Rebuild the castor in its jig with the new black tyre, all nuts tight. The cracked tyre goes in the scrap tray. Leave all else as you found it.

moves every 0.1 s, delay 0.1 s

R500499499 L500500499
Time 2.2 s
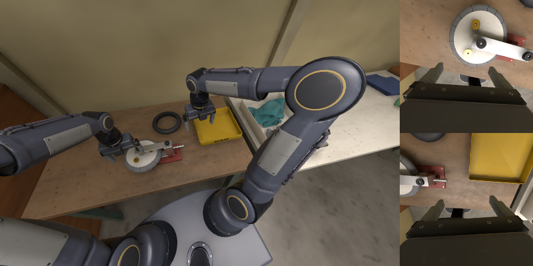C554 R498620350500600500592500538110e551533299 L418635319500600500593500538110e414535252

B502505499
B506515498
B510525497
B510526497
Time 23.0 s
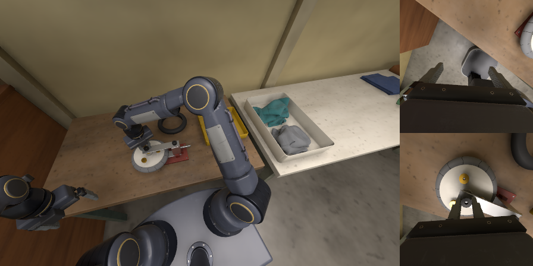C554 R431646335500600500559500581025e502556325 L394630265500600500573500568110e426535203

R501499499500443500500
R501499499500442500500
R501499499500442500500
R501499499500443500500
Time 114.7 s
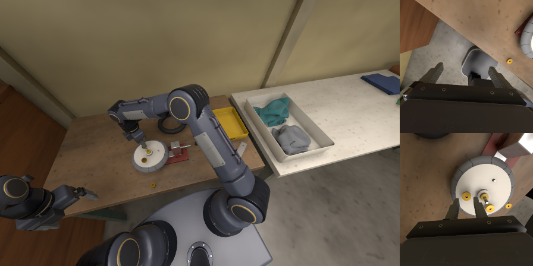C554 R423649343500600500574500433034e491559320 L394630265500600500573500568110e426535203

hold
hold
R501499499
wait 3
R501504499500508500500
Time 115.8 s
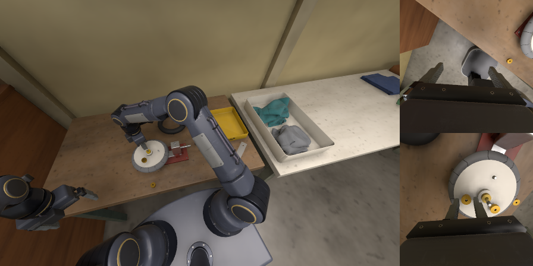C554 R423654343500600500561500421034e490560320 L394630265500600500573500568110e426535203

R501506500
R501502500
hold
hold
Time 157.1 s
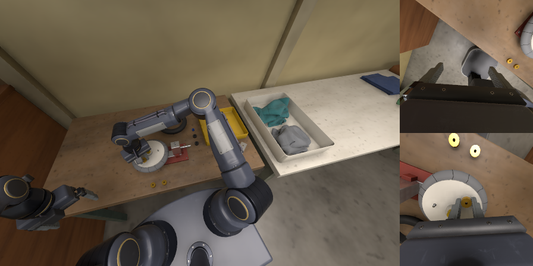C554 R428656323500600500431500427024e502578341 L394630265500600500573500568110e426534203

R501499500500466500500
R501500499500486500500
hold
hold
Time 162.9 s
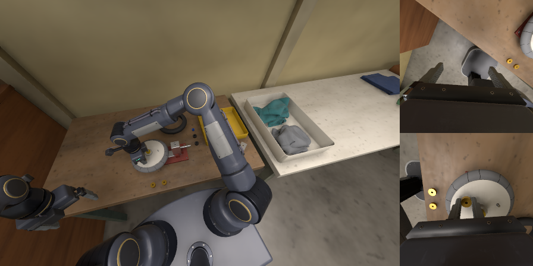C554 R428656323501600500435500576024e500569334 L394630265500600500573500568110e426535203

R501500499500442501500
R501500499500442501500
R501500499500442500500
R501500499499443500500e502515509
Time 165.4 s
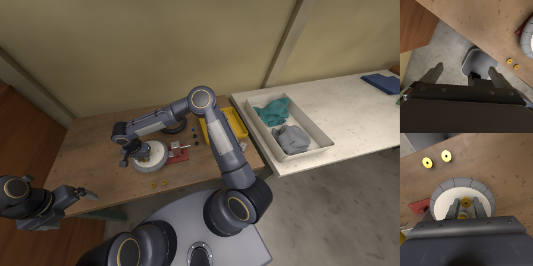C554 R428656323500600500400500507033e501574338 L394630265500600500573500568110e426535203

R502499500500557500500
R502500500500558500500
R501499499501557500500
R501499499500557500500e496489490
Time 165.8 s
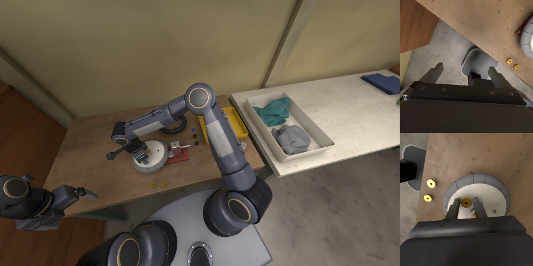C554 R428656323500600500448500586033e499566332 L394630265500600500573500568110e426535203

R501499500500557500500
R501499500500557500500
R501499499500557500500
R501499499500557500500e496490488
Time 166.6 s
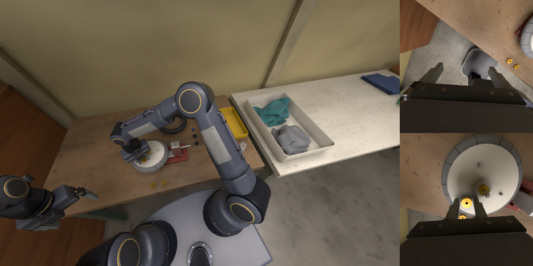C554 R428656323500600500585500552033e496558323 L394630265500600500573500568110e426535203

R501499499500556500500e495492486
R501499500500553500500
R501499500500534500500
hold
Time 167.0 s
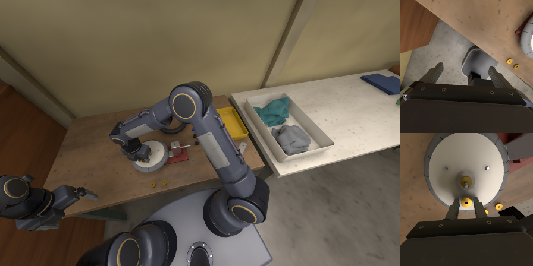C554 R428656323500600499594500467033e493554316 L394630265500600500573500568110e426535203

hold
hold
hold
R501500499501499500467
R501500499501497500500
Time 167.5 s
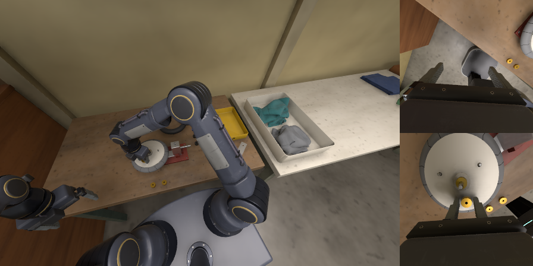C554 R428656323500600500593500463033e493554315 L394630265500600500573500568110e426535203

R501499499500492501500
R501499500500484501500
R501499500500467500500
R501500500500452500500
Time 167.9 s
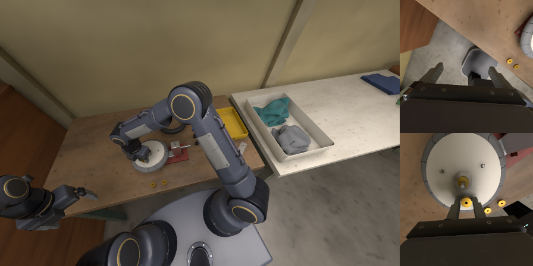C554 R428656323500600500598500480025e494555317 L394630265500600500573500568110e426535203

R501499500500444500500e507511519
R501499500500443500500
R501499500500442500500
R501499500500442500500
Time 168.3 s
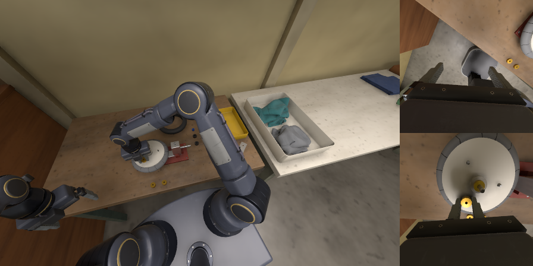C554 R428656323500600500588500547025e496558323 L394630265500600500573500568110e426535203

R501499500500442500500
R501499499500442500500e506513515
R501499499500442501500
R501499499500442501500
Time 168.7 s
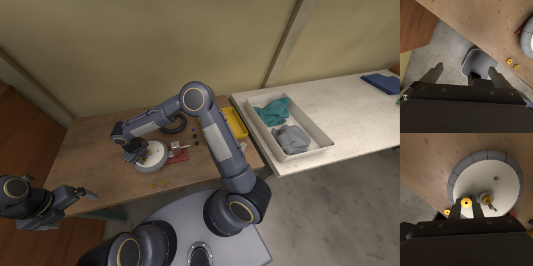C554 R428655323500600500524500597025e498563329 L394630265500600500573500568110e426535203

R501499499500444500500
R501499499500443500500
R501499499500443500500e504515513
R501499499500443501500
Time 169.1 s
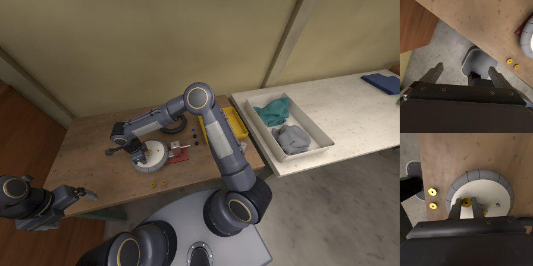C554 R428655323500600500435500576025e500569335 L394630265500600500573500568110e426535203

R501499499500444501500
R501499499500443500500
R501499499500442500500
R501499499499443500500e502515509
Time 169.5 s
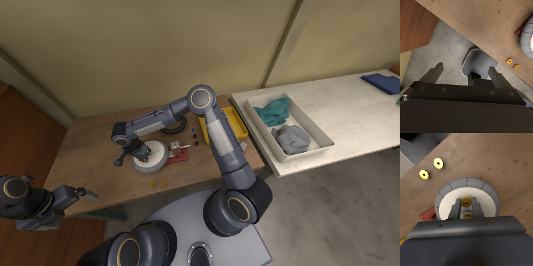C554 R428655323500600500401500513025e501573338 L394630265500600500573500568110e426535203

R501499499499443500500
R501499499500443500500
R501499499500442500500e502513507
R501499499500447500500
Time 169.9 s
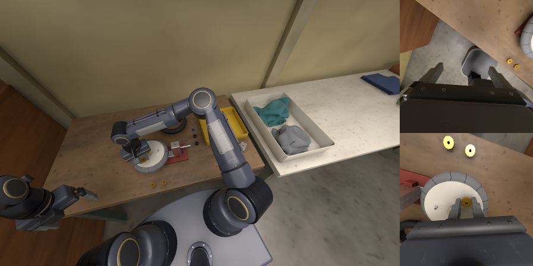C554 R428655323500600500424500435025e502578341 L394630265500600500573500568110e426535203

R501497500500467500500
R502494500500487500500
hold
hold
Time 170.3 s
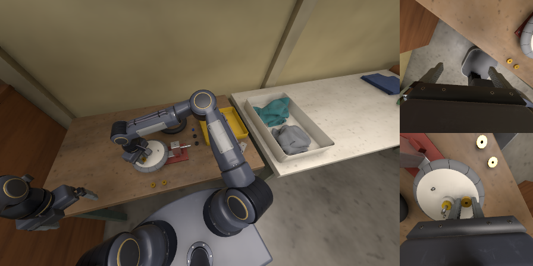C554 R428654323500600500466500406025e502581342 L394630265500600500573500568110e426535203

R501499499
hold
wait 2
R501495500
R502490499500502501500
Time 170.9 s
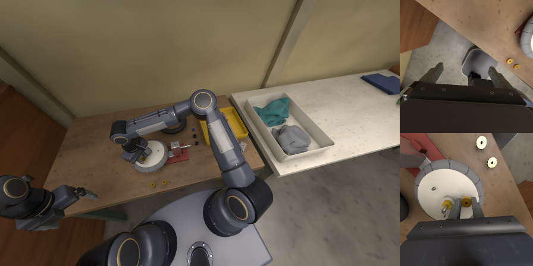C554 R428653323500600500466500406025e502580342 L394630265500600500573500568110e426535203

R508485496500512501500
R515484493500526500500
R523490489500540500500e516482498
R529499486500551500500e519482498
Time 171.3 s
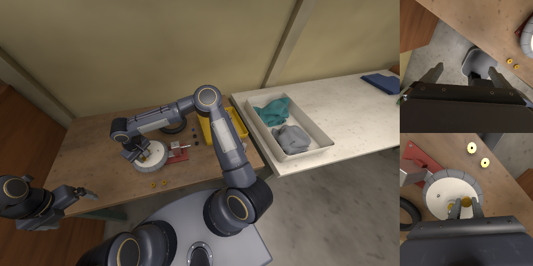C554 R433648320500600500436500424025e507574341 L394630265500600500573500568110e426535203

R532506485500556500500
R532510485499558500500
R532513484499559500500
R532514484500559499500e513480491
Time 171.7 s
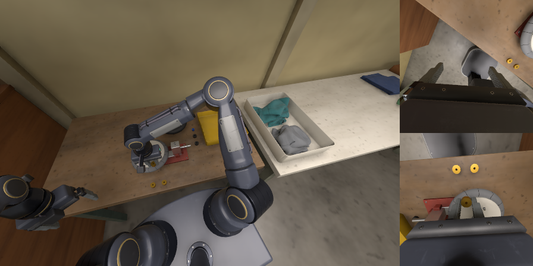C554 R444651315499600500401499486025e513567340 L394630265500600500573500568110e426535203

R531514484500557499500
R531517485500558500500
R532521485500558500500
R530524485500555500500
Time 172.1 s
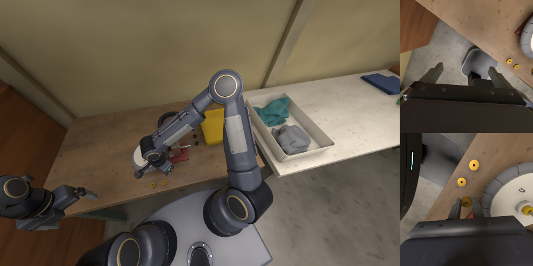C554 R459660308500600500431500572025e518556333 L394630265500600500573500568110e426535203

R525529488500545500500
R518532491500532500500e485504498
R510526495499517500500e485509503
R504516498e489508503
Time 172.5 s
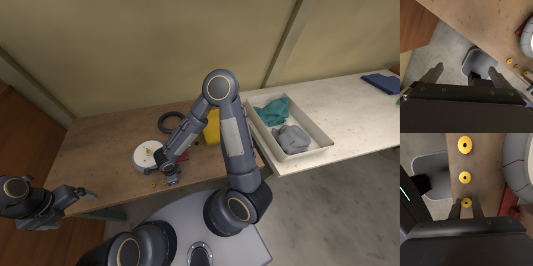C554 R467672304500600500473500596025e513556331 L394630265500600500573500568110e426535203

R501508499
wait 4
R500500500500500500527
hold
hold
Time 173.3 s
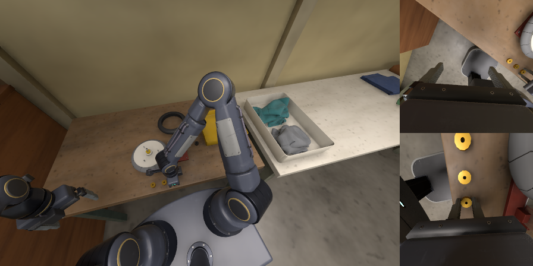C554 R467674304500600499473501596025e511557331 L394630265500600500573500568110e425534203

hold
hold
hold
hold
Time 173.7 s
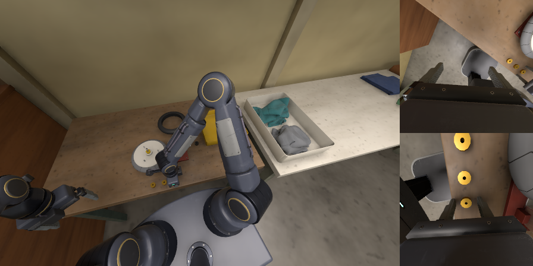C554 R467674304500600499473501596052e511557331 L394630265500600500573500568110e426535203

R501500499
R501494499
R501484500
R497472503
R490463509
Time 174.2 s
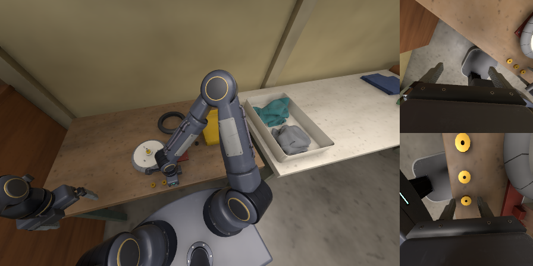C554 R466668305500600500473500596052e515554330 L394630265500600500573500568110e426535203

R479459518
R467459528
R460462535
R457465538e489511506
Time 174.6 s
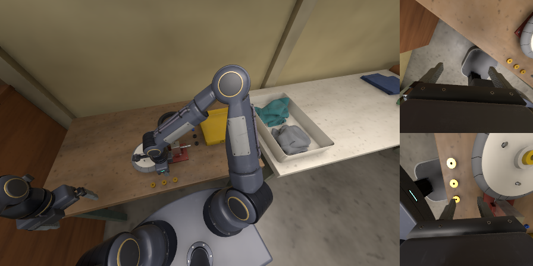C554 R454652315500600499473501596052e519553330 L394630265500600500573500568110e425535203

R455470538e481515507
R456478537e474517507
R463492532e474518506
R473508524e477519506
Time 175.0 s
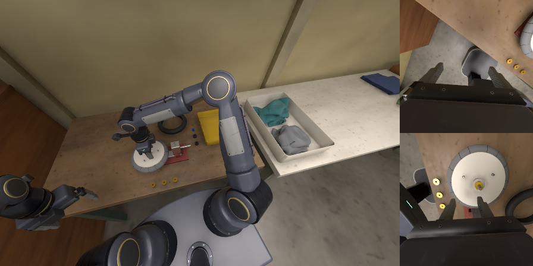C554 R435642331500600499473501596052e510560333 L394630265500600500573500568110e426535203

R485518513e484516505
R494518505e491511504
R499513501
R502506500
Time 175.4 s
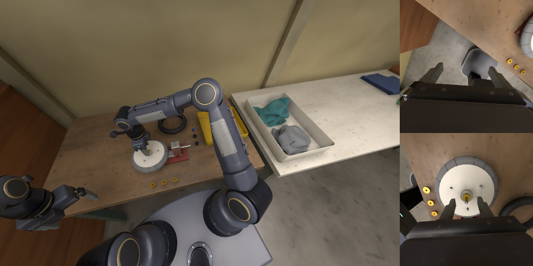C554 R431649335500600499473501596052e505565334 L394630265500600500573500568110e426535203

hold
hold
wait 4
R500505499
R500511499
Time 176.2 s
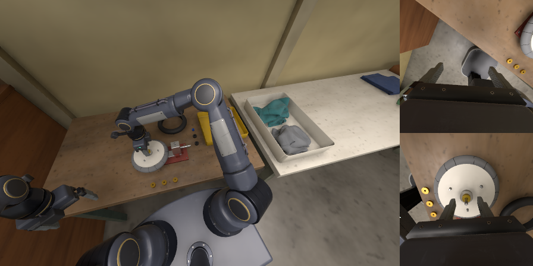C554 R431650335500600500473500596052e505565335 L394630265500600500573500568110e426535203

R500514499501500500500
R501513500
R501510500
R501507500
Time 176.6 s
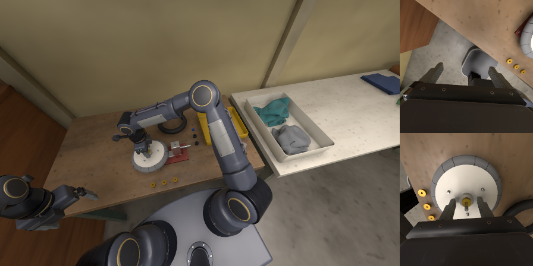C554 R431655335500600500473500596052e503567335 L394630265500600500573500568110e426535203

hold
hold
hold
hold
hold
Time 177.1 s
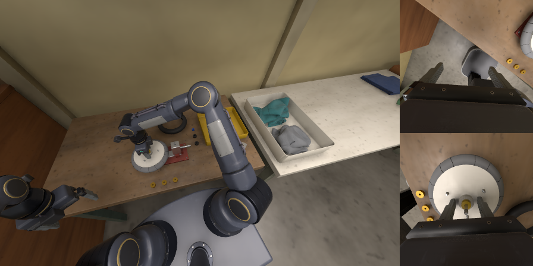C554 R431657335500600500473500596052e503567335 L394630265500600500573500568110e426535203

R501499499500500500460
R501499499500500500460
R501500500500500500460
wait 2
R502499499
hold
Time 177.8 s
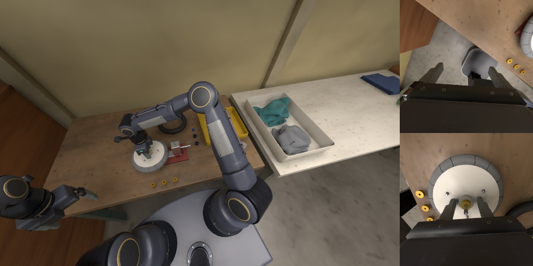C554 R431657335500600500473500596052e503567335 L394630265500600500573500568110e426535203

hold
hold
R501499500500500501464
hold
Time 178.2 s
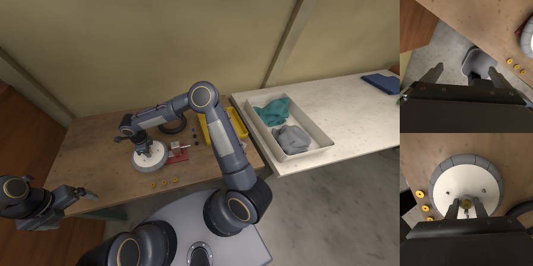C554 R431657335500600500473500596036e503567335 L394630265500600500573500568110e426535203

hold
R501494499500500500500
R501485499
R500474499
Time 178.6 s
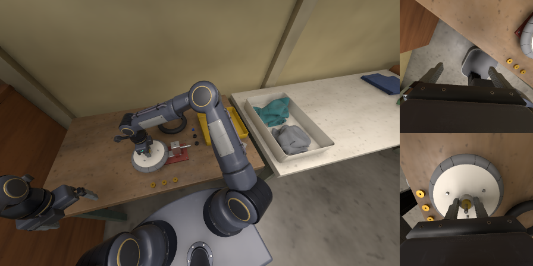C554 R431654334500600500473500596036e504566335 L394630265500600500573500568110e426535203

R501467499
R501464500
R501465500
R505466499e509490496
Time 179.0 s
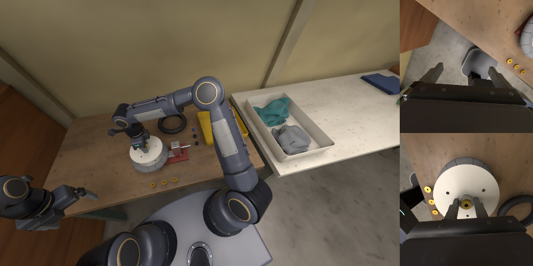C554 R431641335500600500473500596036e507561332 L394630265500600500573500568110e426535203

R513467499
R528474499
R546483498
R560494497
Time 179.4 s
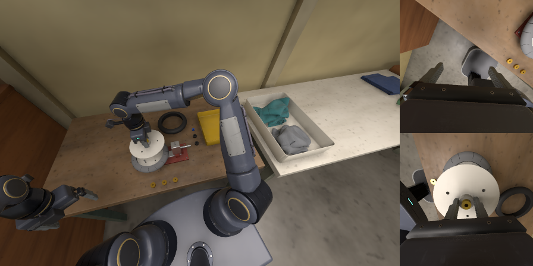C554 R442630334500600500473500596036e518554330 L394630265500600500573500568110e426535203

R567502497
R567508497
R567512497e553486484
R567515497
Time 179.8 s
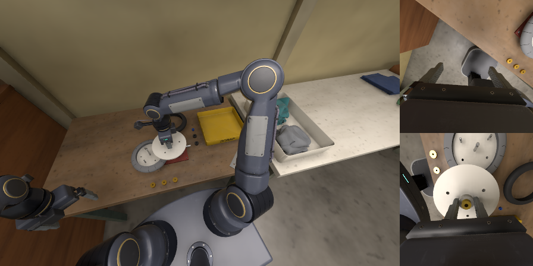C554 R470634333499600500473499596036e542546324 L394630265500600500573500568110e426535203

R565518497
R564523496
R562528497
R556534498
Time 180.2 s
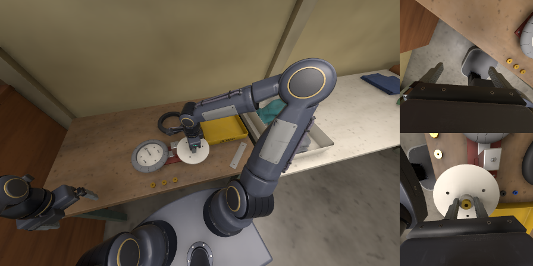C554 R493642332499600500473500596036e556542316 L394630265500600500573500568110e425534203

R549543497
R536546498
R523546498
R510536499e496520529
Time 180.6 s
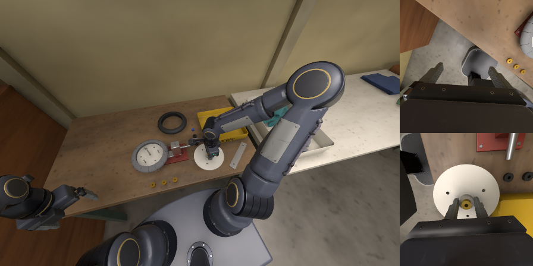C554 R511661332499600500473500596036e562543314 L394630265500600500573500568110e425535203

R503524499
R501512499
R500504499
hold
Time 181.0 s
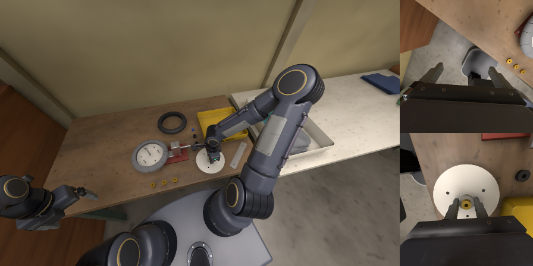C554 R513670331500600500473500596036e561549324 L394630265500600500573500568110e425535203

hold
hold
hold
R500501500500500500510
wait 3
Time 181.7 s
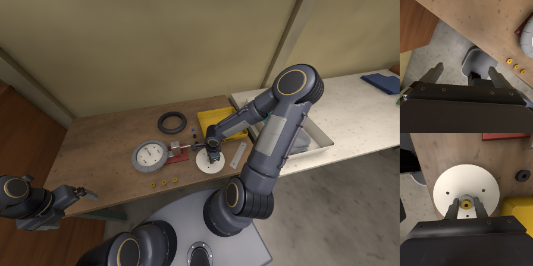C554 R513670332500600500473500596045e561550324 L394630265500600500573500568110e425535203

hold
hold
R500494499
R500484499
R496476498
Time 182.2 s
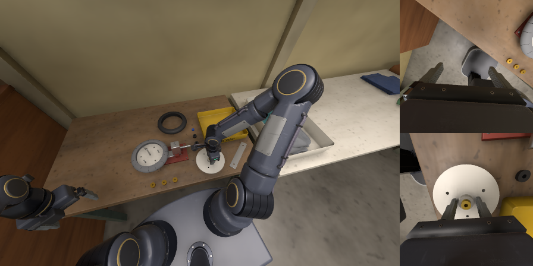C554 R513669331500600500473500596046e561549323 L394630265500600500573500568110e425535203

R488472496
R473472493500499500500
R456477490500498500500
R445483488500498500500
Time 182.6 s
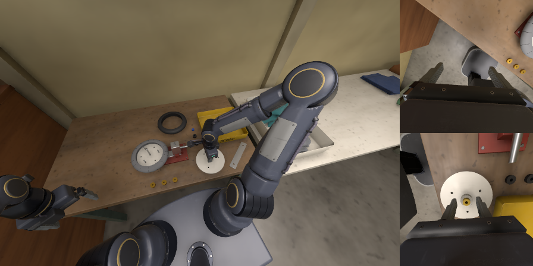C553 R505657330500600500472500596046e558544318 L394630265500600500573500568110e425535203

R440487486500498500500
R438489485500497500500
R439490485500497500500e455513522
R439490485500497501500
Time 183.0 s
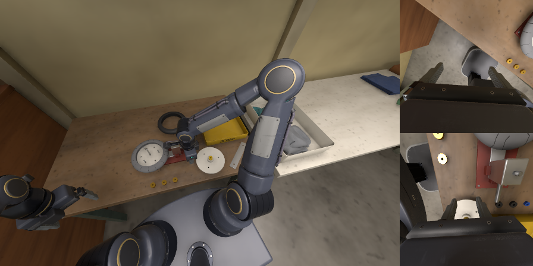C554 R479652324500600500469500595046e540548327 L394630265500600500573500568110e425535203

R439490486500498501500
R438491486500498500500
R440494486500498500500
R449501487500498501500
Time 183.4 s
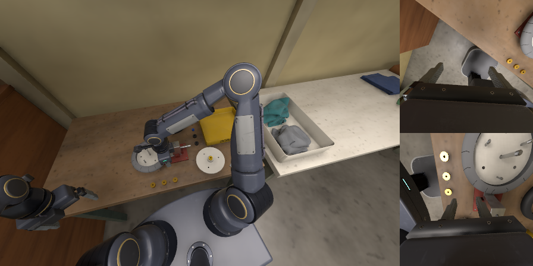C554 R453648318501600500466500594046e518554330 L394630265500600500573500568110e426535203

R463510490500498501500
R478516494
R491516498
R499511500e496508505
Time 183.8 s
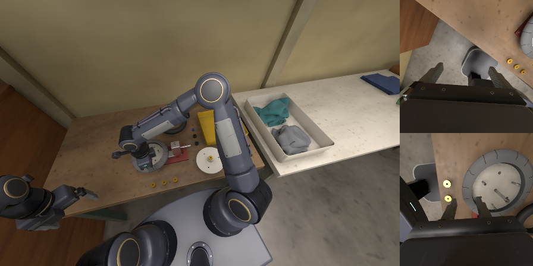C554 R439653315501600500464500593046e506559331 L394630265500600500573500568110e426535203

hold
hold
hold
hold
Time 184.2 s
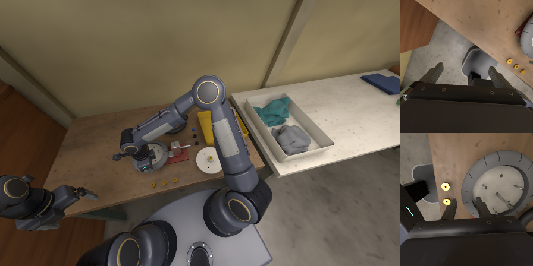C554 R439655315500600500464500593046e506560331 L394630265500600500573500568110e426535203

R501500500
hold
hold
R501499499
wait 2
R501504500
R502509500
R502513499
R501513499
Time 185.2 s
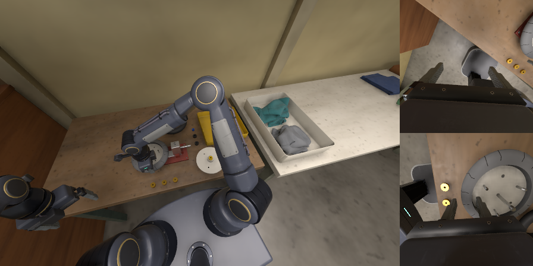C554 R439658315500600500464500593046e505562332 L394630265500600500573500568110e426535203

R501511499
R501507500
hold
hold
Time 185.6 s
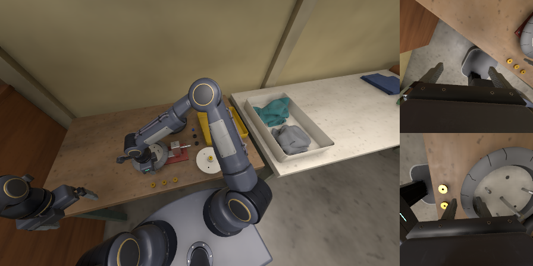C554 R439662315500600500464500593046e504563332 L394630265500600500573500568110e426535203

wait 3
R501499499500500500460
R501499499500500500460
R501500499500500500460
R501500500500500500462
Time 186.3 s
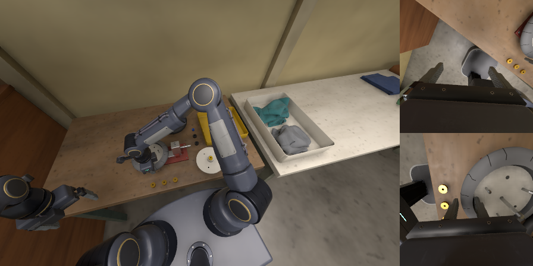C554 R439662315500600500464500593027e504563332 L394630265500600500573500568110e426535203

hold
hold
R501492499
R501480499
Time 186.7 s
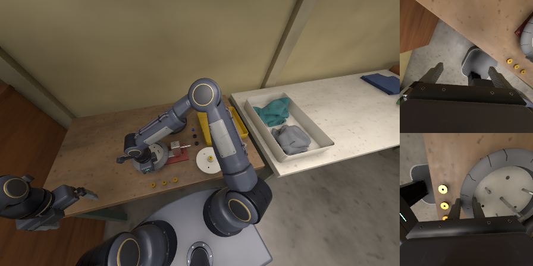C554 R439661315501600499464501593026e504563332 L394630265500600500573500568110e426535203

R503466501
R508454505501502501500
R517452512501505501500
R529456521501509500500
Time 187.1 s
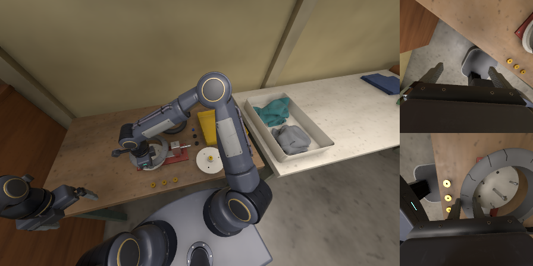C554 R442644317500600500467500594026e513555330 L394630265500600500573500568110e426535203

R540466528501513500500e548482496
R548477534500515500500e551485495
R553488538500516500500e550487492
R555496539501517500500e546489489
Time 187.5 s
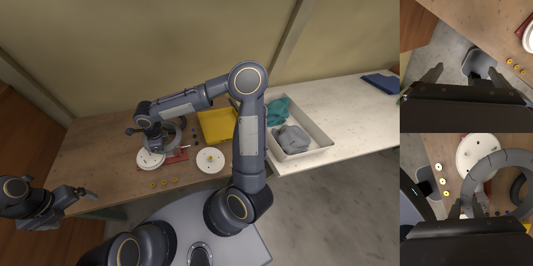C554 R458634329500600499484501599026e529549328 L394630265500600500573500568110e426535203

R553501538501518500500
R554504539501518500500
R553507539501517500500
R554510539501517499500
